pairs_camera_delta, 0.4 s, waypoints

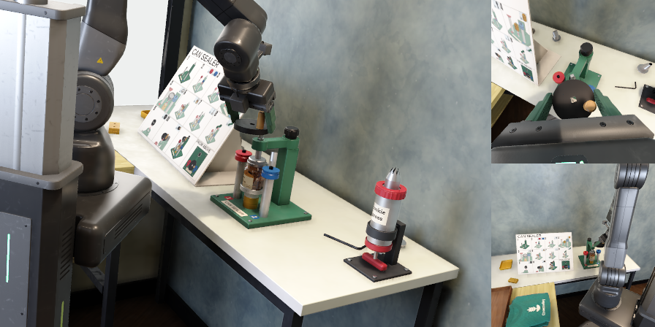R 16 -92 1517, 15 62 77, 89 27 -38, 79. Base. Camera 642, 14 -93 -33

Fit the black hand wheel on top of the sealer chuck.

position x=+5 y=-1 z=+9 grip=-10 | base forward=+0 left=+0 turn_left=+0.0
